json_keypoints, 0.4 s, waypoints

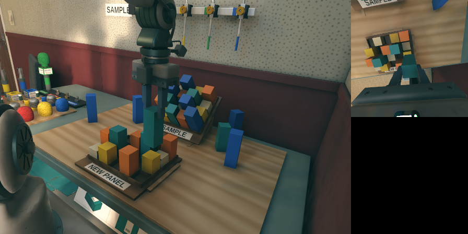R 410 -4 213, 1 -1 -100, -8 -100 1, 37. Base. Camera 10 -317 408, 79 49 -38, 55 -83 7
{"arm": {"points": [409.5, -2.9, 332.9, 412.6, 24.7, 212.8, 408.3, -32.1, 213.1]}, "base": [0.0, 0.0, 0.000]}

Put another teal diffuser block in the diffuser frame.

{"arm": {"points": [372.2, 86.3, 356.4, 372.8, 107.3, 236.4, 372.6, 65.3, 236.4]}, "base": [0.1, 0.0, 0.000]}
